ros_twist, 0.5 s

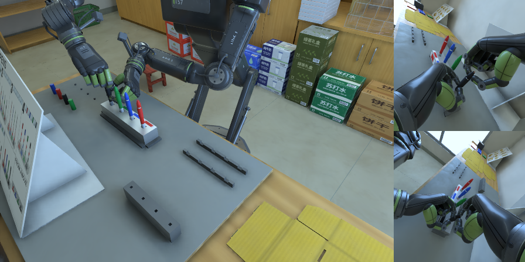R 498 -59 941, -5 -1 -100, 20 98 -2, 0, tips 17 35 106, 19 56 107, 6 44 65, -10 41 58, -21 40 52. L 498 -59 898, 87 -32 -39, -35 -94 0, 1, tips 18 -35 106, 19 -56 108, 6 -45 62, -10 -43 55, -22 -42 51. Base. Camera 917 565 1361, -62 -42 -66, -54 84 -3

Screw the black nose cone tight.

right_twist: {linear: {x: -0.001, y: -0.001, z: -0.002}, angular: {x: -0.08, y: 0.00, z: -1.64}}
right_gripper: {position: 0.000}
right_thumb: {thumb_x: 0.000, thumb_y: 0.002, thumb_z: 0.000}
right_index: {index_x: 0.002, index_y: -0.004, index_z: -0.001}
right_middle: {middle_x: 0.000, middle_y: 0.002, middle_z: -0.002}
right_ring: {ring_x: -0.002, ring_y: 0.003, ring_z: -0.002}
right_little: {little_x: -0.001, little_y: 0.002, little_z: -0.002}
left_twist: {linear: {x: 0.000, y: 0.000, z: 0.000}, angular: {x: 0.00, y: 0.00, z: 0.00}}
left_gripper: {position: 0.000}
left_thumb: {thumb_x: -0.001, thumb_y: -0.006, thumb_z: -0.003}
left_index: {index_x: 0.002, index_y: 0.007, index_z: -0.004}
left_middle: {middle_x: 0.000, middle_y: 0.000, middle_z: 0.000}
left_ring: {ring_x: 0.000, ring_y: 0.000, ring_z: 0.000}
left_little: {little_x: 0.000, little_y: 0.000, little_z: 0.000}
cmd_vel: {linear: {x: 0.000, y: 0.000}, angular: {z: 0.000}}
